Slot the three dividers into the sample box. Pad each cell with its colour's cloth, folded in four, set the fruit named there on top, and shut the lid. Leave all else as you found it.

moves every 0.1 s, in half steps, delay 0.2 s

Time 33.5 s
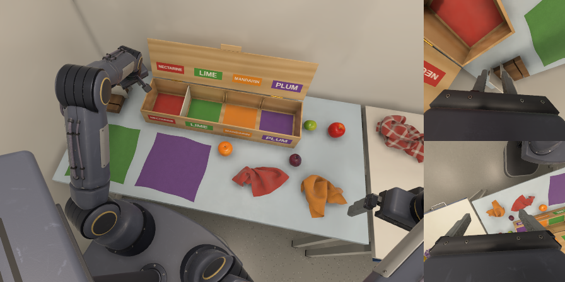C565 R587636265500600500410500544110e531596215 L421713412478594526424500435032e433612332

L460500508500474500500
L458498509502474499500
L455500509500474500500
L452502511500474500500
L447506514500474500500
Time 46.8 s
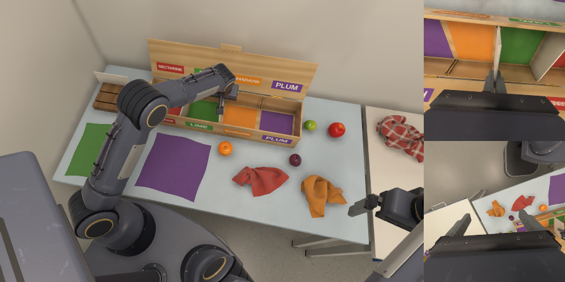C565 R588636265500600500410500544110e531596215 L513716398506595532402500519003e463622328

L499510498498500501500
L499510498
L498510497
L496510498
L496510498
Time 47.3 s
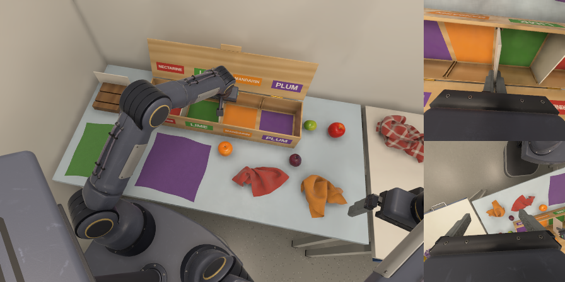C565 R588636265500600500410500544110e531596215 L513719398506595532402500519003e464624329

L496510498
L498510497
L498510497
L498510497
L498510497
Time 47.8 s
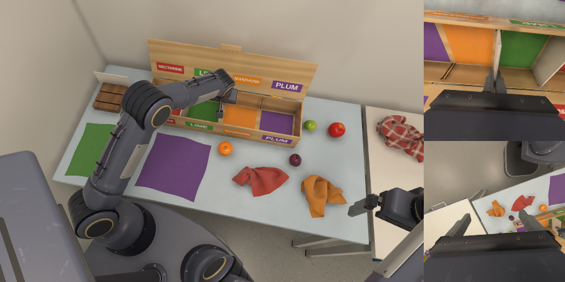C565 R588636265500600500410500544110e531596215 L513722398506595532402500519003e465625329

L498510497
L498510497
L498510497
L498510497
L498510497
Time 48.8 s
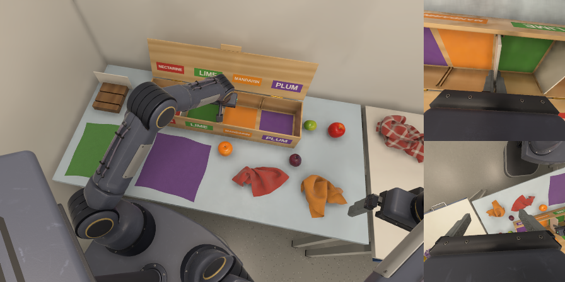C565 R588636265500600500410500544110e531596215 L513728398506595532402500519003e466628331

L498510497
L498510497
L498510497
L498510497
L498510497
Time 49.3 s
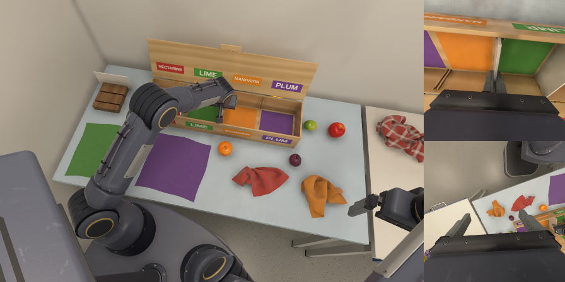C565 R588636265500600500410500544110e531596215 L513731398506595532402500519003e467629331

L498512497
L498512497
L498510497
L498510497
L497510495
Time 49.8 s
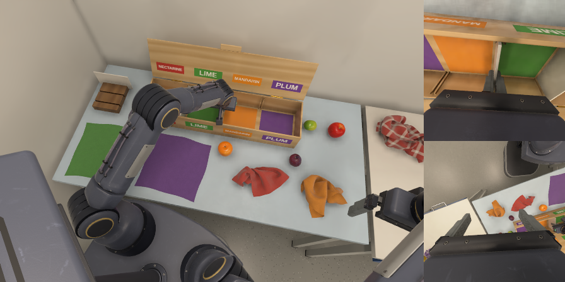C565 R588636265500600500410500544110e531596215 L513734398506595532402500519003e468631332

L498510497
L498510497
L498510497
L497498499500500500500
L496498498
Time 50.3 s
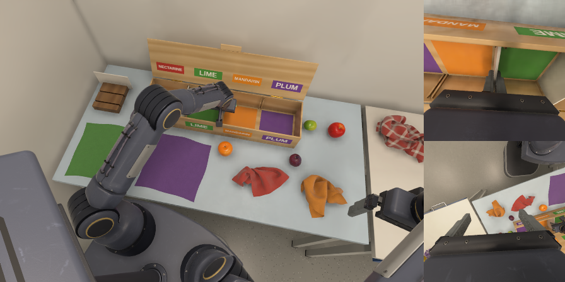C565 R588636265500600500410500544110e531596215 L513737397506594532402500519003e469632332

hold
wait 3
L498498497498500501529
hold
hold
L498498497499500498500
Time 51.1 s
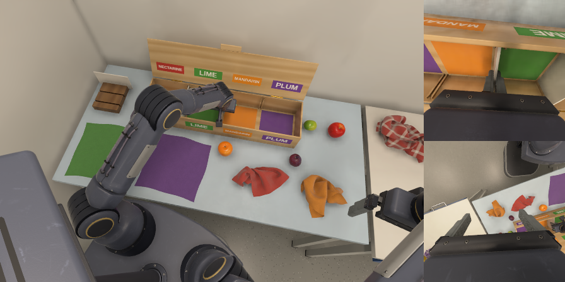C565 R588636265500600500410500544110e531596215 L513737397506594532402499519003e469632332

hold
hold
hold
hold
hold
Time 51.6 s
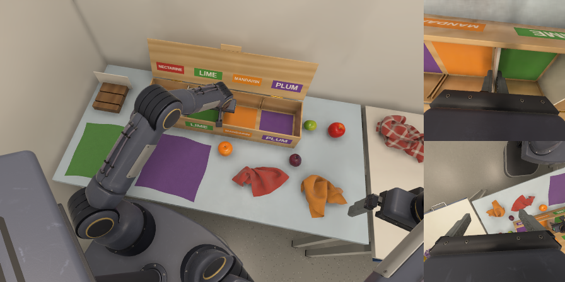C565 R588636265500600500410500544110e531596215 L513737397506595532402500519023e469632332

hold
hold
hold
L497488499
L497476499
L499464498
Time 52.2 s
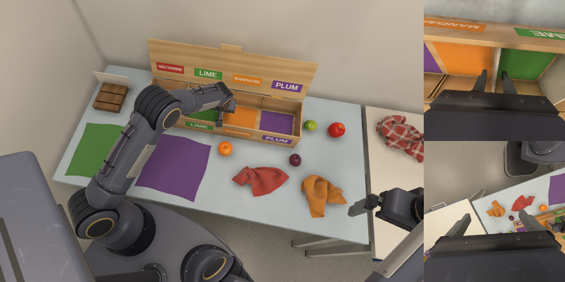C565 R588636265500600500410500544110e531596215 L513736397506595532402500519032e468632332

L499460498
L497456499503500501500
L497454499
L497458499
L496466501502498499500
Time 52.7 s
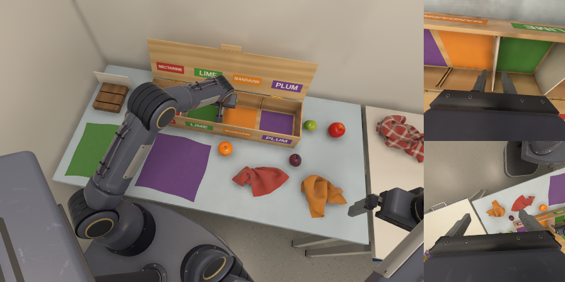C565 R588636265500600500410500544110e531596215 L513726397506594533402500519032e466626329

L488476501502496499500
L479480502500494500500
L468482502500492500500
L455484504500492500500
L440484504500492500500
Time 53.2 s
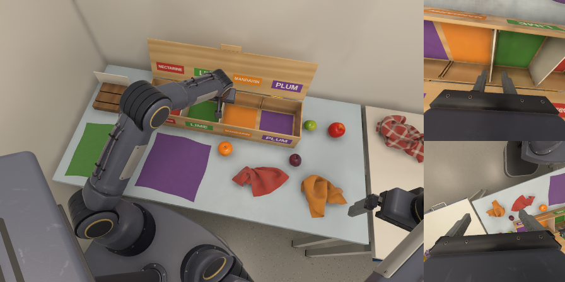C565 R588636265500600500410500544110e531596215 L509719398505594534401500515032e463622327

L428484508500492500500
L421486508500492500500
L415488509500492500500
L410490510500492500500
L406490511500490500500
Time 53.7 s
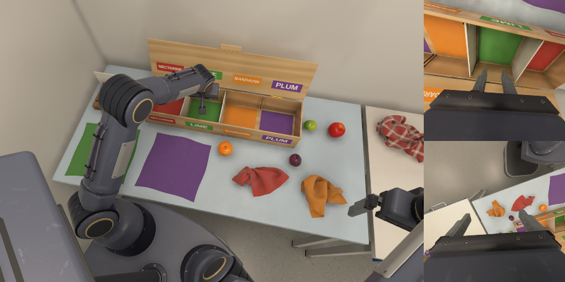C565 R588636265500600500410500544110e531596215 L492716399503594534400500508032e455616327

L406490511500492500500
L406492511500492500500
L410494510500492500500
L413494511500490500500
L420496511498492501500
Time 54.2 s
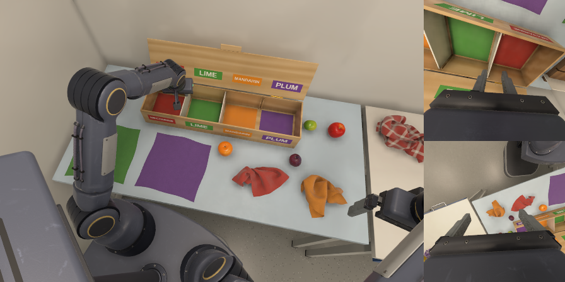C565 R588636265500600500410500544110e531596215 L466714403500594534400500500032e439610327

L427496511498492501500
L436498509500486500500
L441498509500482500500
L448498509500478500500
L451498509501474502500
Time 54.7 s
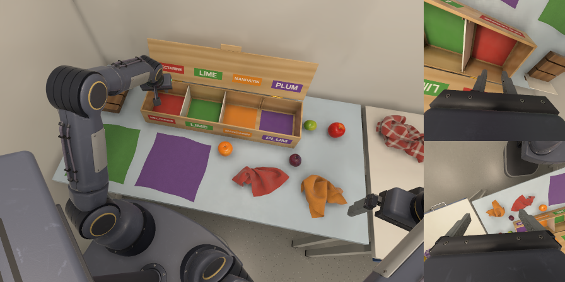C565 R587636265500600500410500544110e531596215 L447713406496594533401500489032e432609328

L455498509501474502500
L458498509500474500500
L458498509500472500500
L458500509500472500500
L462500509500474500500
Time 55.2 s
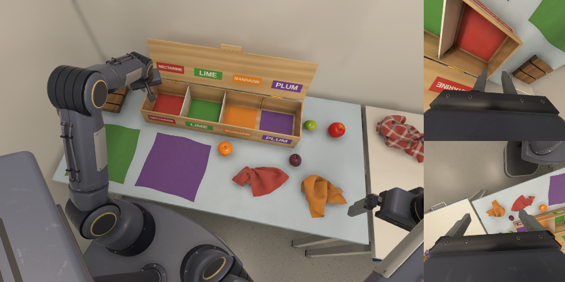C565 R588636265500600500410500544110e531596215 L436713409489594532405500467032e432609328

L461498510500474500500
L463498510500474500500
L462498511501472502500
L462500511501472502500
L463498513502472499500
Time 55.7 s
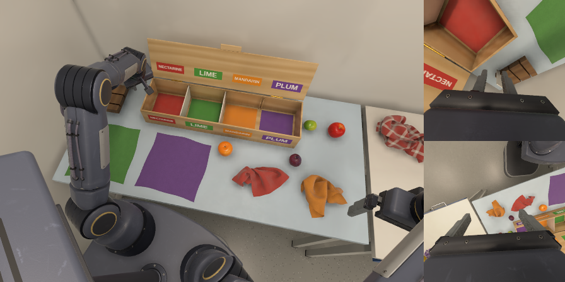C565 R587636265500600500410500544110e531596215 L425713412480594528418499443032e434612332

L461500514500474500500
L461498514500474500500
L458498514500472500500
L458498514500474500500
L455500516500474500500
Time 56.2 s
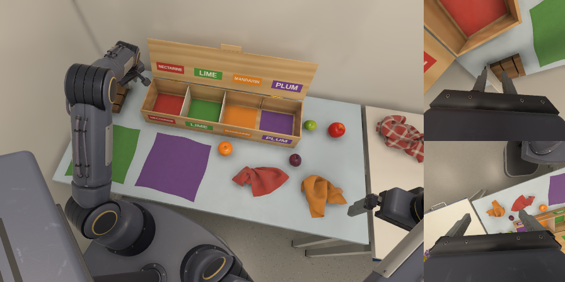C565 R587636265500600500410500544110e531596215 L415713416474594522435500424032e434617336

L455500519500474500500
L451504524500476500500
L451508528501478502500
L453514534503478501500
L455516537502478499500
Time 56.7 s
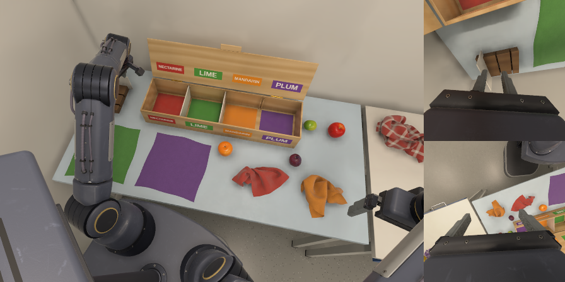C565 R587636265500600500410500544110e531596215 L403714422469594515454499411032e432624344

L459518535500480500500
L460518534500484500500
L463518535500484500500
L466514532500486500500
L470514527503488501500
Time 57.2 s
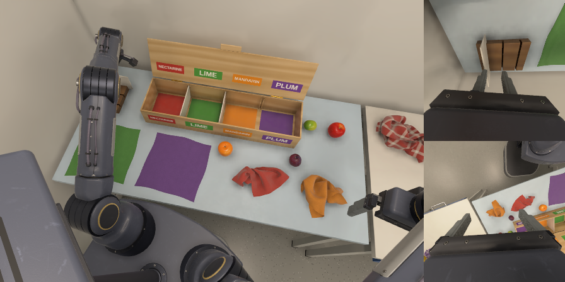C565 R587636266500600500410500544110e531596215 L392719432467594509471499404032e427639354

L472512523503490501500
L477510520500490500500
L484506516500492500500
L491504508
hold
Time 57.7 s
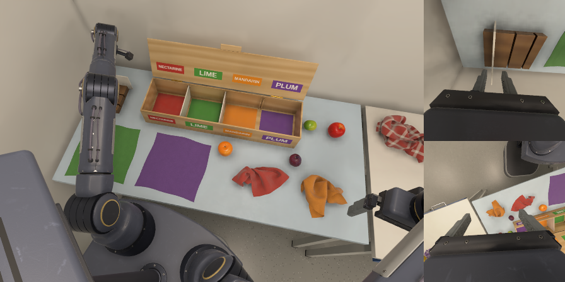C565 R587636266500600500410500544110e531596215 L386722438466594506480499402032e421653359

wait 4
L501498497
hold
L501496497
hold
L501498497
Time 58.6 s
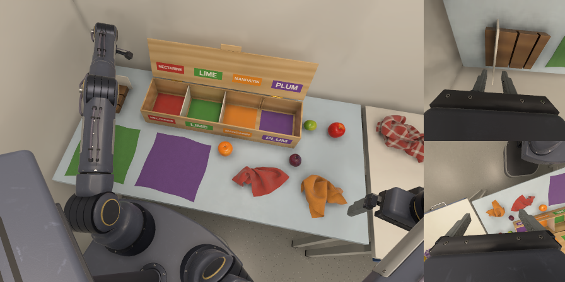C565 R587636266500600500410500544110e531596215 L385723439466594506481500402032e420653359

L501502497
L501516497
L501532497
L498544497
L499544498
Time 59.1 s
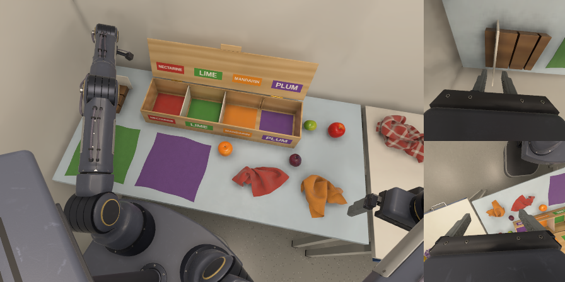C565 R587636265500600500410500544110e531596215 L386726439466594506481500402032e421655360

L501542497
L501538497502498499500
L498522497
L498506497500500500500
L501498497
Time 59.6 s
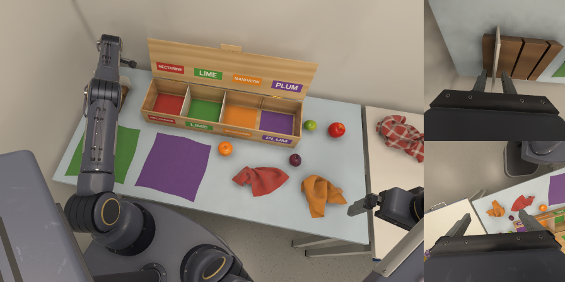C565 R587636266500600500410500544110e531596215 L385737439467594506482500402032e421660361

hold
L502498499500500500468
hold
L499498498
hold
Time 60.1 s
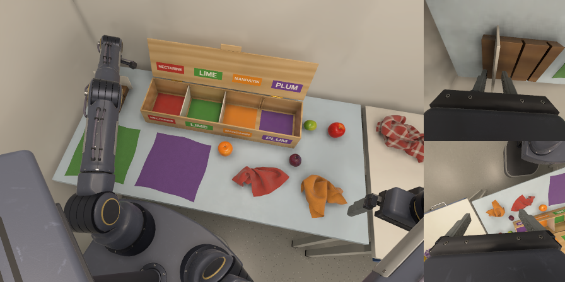C565 R587636266500600500410500544110e531596215 L386737439466594506481500402024e421660361

hold
hold
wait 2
L501486497
L501474497
L499464498
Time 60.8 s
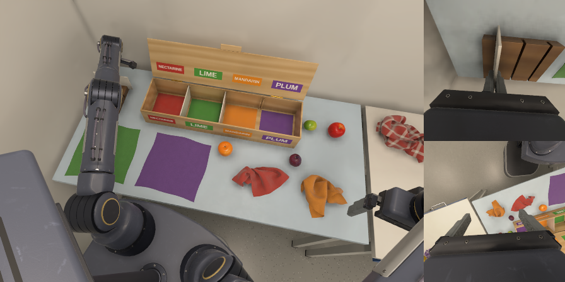C565 R587636266500600500410500544110e531596215 L386736439467594506481500402003e421660361

L498460497
L499454498
L501448497
L502440496
L501430494
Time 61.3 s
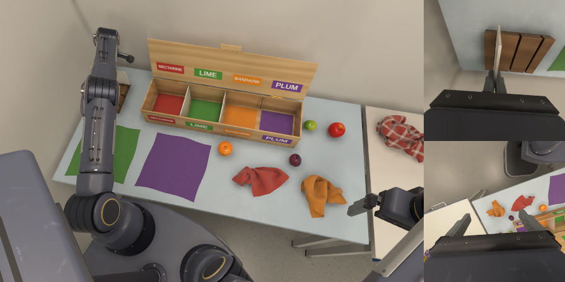C565 R587636266500600500410500544110e531596215 L385725439467594506481500402003e420654360

L504428492
L507428488502502499500
L511448481502512499500
L519466470500522500500
L532478454498528501500
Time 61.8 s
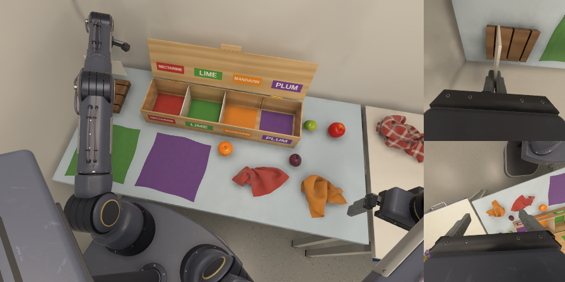C565 R587636266500600500410500544110e531596215 L387708437467594508477501403003e422642355

L545482441500530500500
L556484429500532500500
L560488425500534500500
L563492436498532501500
L563494450498532501500
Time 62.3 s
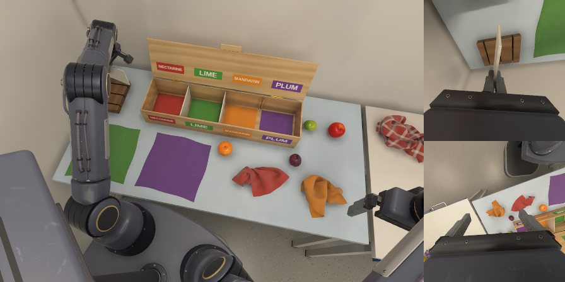C565 R587636265500600500410500544110e531596215 L399704421470594518451501413003e428619339

L560496467500532500500
L556496479499532498500
L553496486499532498500
L554496487500532500500
L551496487500532500500
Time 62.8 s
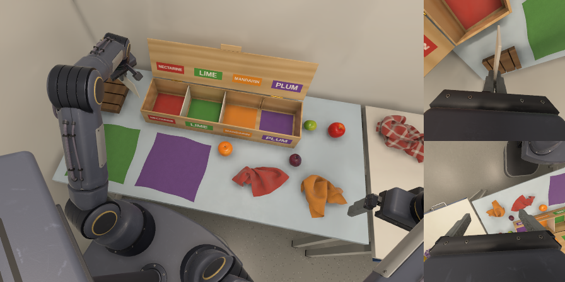C565 R587636266500600500410500544110e531596215 L415703413477594525427500432003e430610329

L551496487500532500500
L553496489500532500500
L553496489500532500500
L553496489500534500500
L554498487500534500500
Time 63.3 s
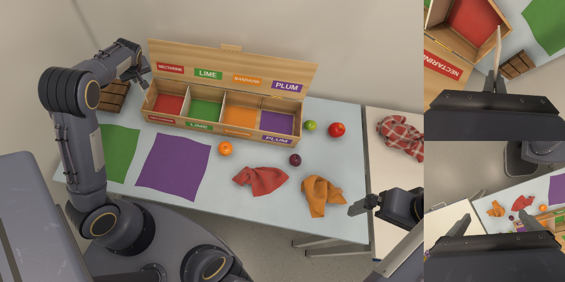C565 R587636265500600500410500544110e531596215 L430702410485594531410500457003e429607325

L556498486499532498500
L559498487499532498500
L559498487500532500500
L560498486500532500500
L565498485502526499500
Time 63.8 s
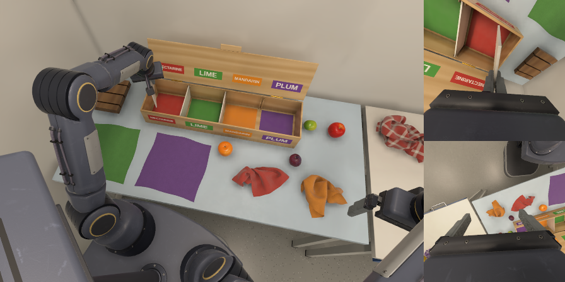C565 R587636265500600500410500544110e531596215 L445702407495594534401500486003e429606324

L568498486502516499500
L570498486500510500500
L575498486500508500500
L576498484503506501500
L580498482
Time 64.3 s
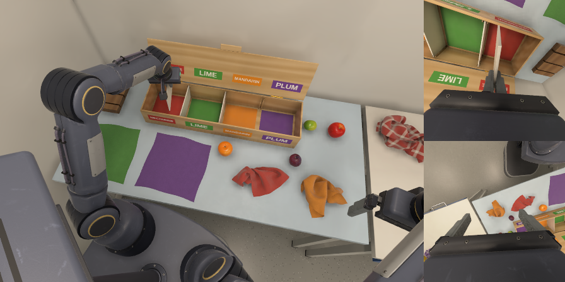C565 R588636265500600500410500544110e531596215 L464702404500594535400500502003e435606323

L580498482502504499500
L584500482502506499500
L585500483502506499500
L585500483502506499500
L588500484502506499500
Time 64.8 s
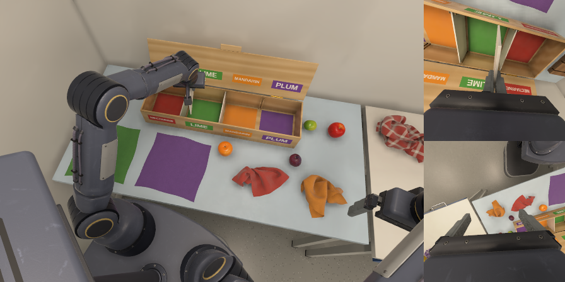C565 R588636265500600500410500544110e531596215 L487702400502593536400500506003e447609322

L590498483502506499500
L591498482502506499500
L590500483502506499500
L585500483502506499500
L585500483502506499500
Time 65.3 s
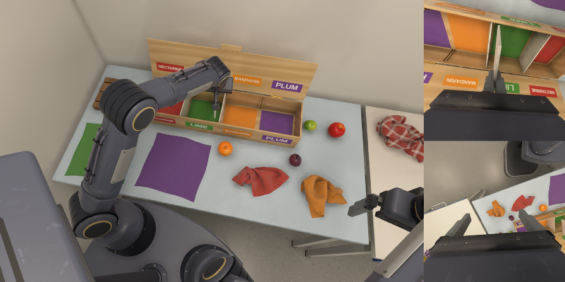C565 R588636265500600500410500544110e531596215 L511702395504593537401500512003e461615321

L588500484502506499500
L582500486503504501500
L579500485502504499500
L570500486502506499500
L564500488
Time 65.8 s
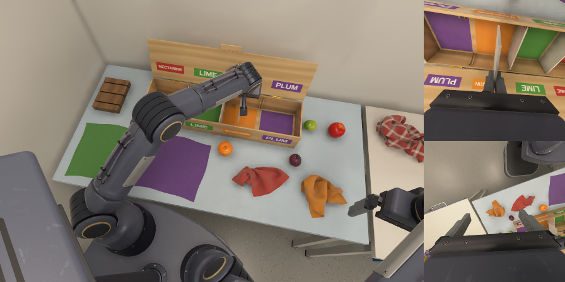C565 R588636265500600500410500544110e531596215 L534703392506592538401500516003e474625320

L559502491502504499500
L554506495
L549512498
L533520499
L516524499
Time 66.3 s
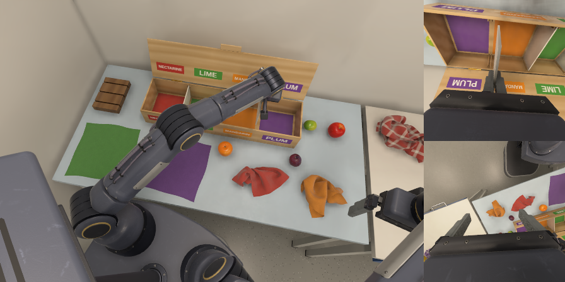C565 R588636265500600500410500544110e531596215 L551705390507592539402500519003e484639321

L504524499
L499524498
L497516499
hold
hold
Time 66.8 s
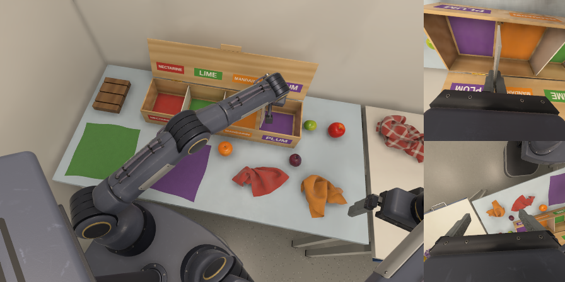C565 R588636265500600500410500544110e531596215 L553711390507592539402500519003e486644322

hold
hold
hold
L494498499
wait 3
L496500498
L496504498
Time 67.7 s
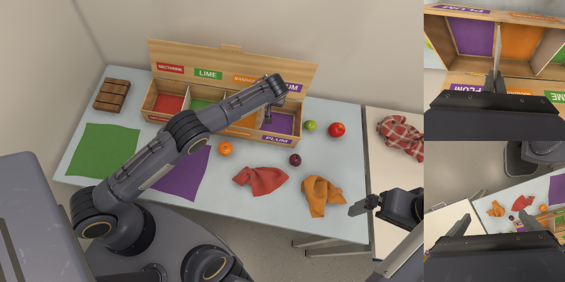C565 R588636265500600500410500544110e531596215 L553711390507592539402500519003e486643322

L498508497
L498510497
L498508497498500501500
L496504498
L496504498497500499500
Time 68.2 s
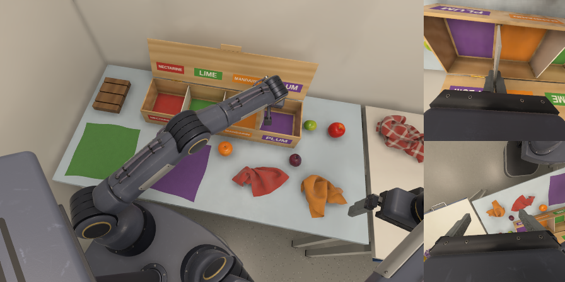C565 R588636265500600500410500544110e531596215 L553714389507592538402500519003e486644322

L496502498496500501500
L497502499496500501500
L497504502496500501500
L497504502
L498504501497500499500
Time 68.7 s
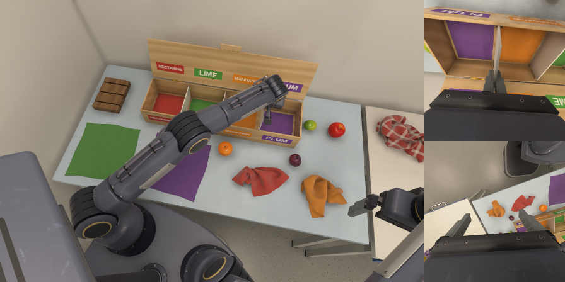C565 R588636265500600500410500544110e531596215 L553715389507593535402500519003e486646323

L497506499
L497508499
L497508499
L497508499
L497510499500500500500
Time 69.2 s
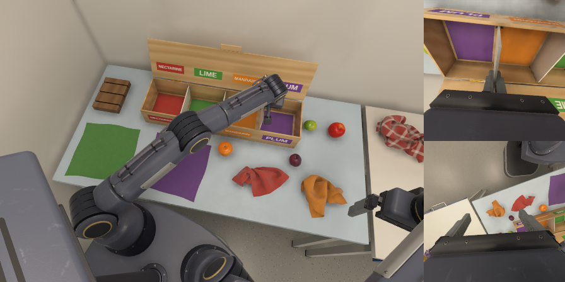C565 R588636265500600500410500544110e531596215 L553717390506594534402500519003e487649324

L497510499
L497508499
L497510499
L497510499
L496510498
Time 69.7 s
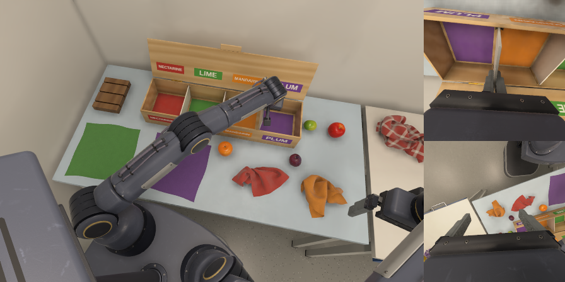C565 R588636265500600500410500544110e531596215 L553720390506594534402500519003e487650325

L496510498
L497510499
L497510499
L497508499
L496508498
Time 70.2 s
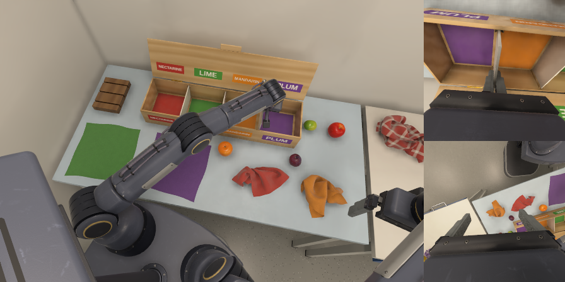C565 R588636265500600500410500544110e531596215 L553724390506594533402500519003e487652325

L496508498
L497510499
L497510499
L497510499
L499508498
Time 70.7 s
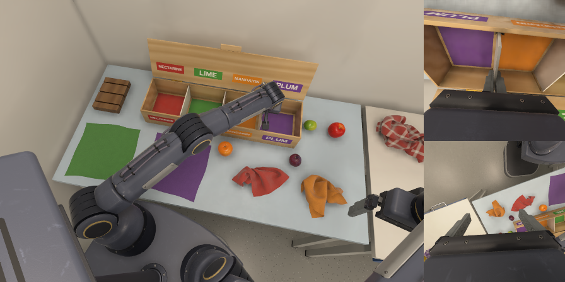C565 R588636265500600500410500544110e531596215 L553726390506594534402500519003e488652325

L499510498
L497510499
L496510498
L496508498
L497508499
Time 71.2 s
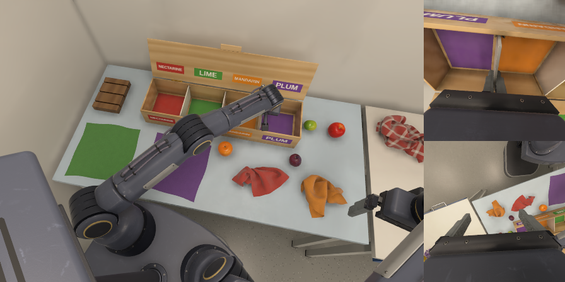C565 R588636265500600500410500544110e531596215 L553730390506594533402500519003e488654325

L497510499
L497510499
L497510499
L497508499
L496508498
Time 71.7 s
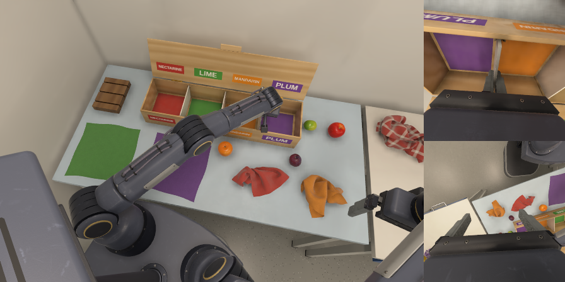C565 R588636265500600500410500544110e531596215 L553733390506594534402500519003e488656326

L496510498
L497510499
L497510499
L497508499
L496510498
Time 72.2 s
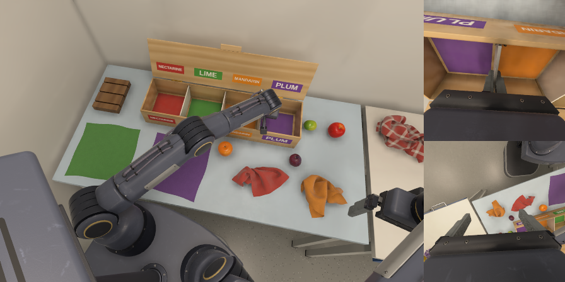C565 R588636265500600500410500544110e531596215 L553736390506594534402500519003e489657326

L497510499
L497508499
L497498499
hold
hold
